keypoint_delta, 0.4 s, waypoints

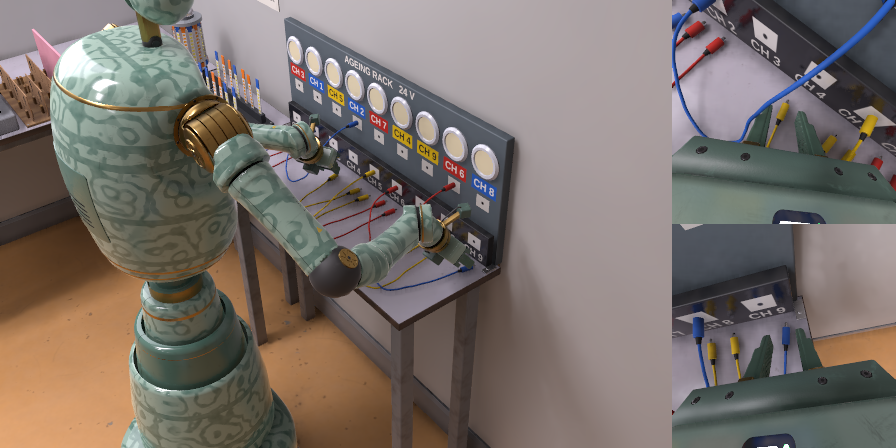R 226 1103 1313, 52 77 37, 58 0 -81, 33. L -75 1103 1708, 31 76 57, 88 0 -48, 33. Base. Camera 1149, -3 60 80, 100 5 0

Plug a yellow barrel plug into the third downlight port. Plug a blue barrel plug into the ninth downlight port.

R508531507500500500500500500 L501539504508484517508483516 B500500500
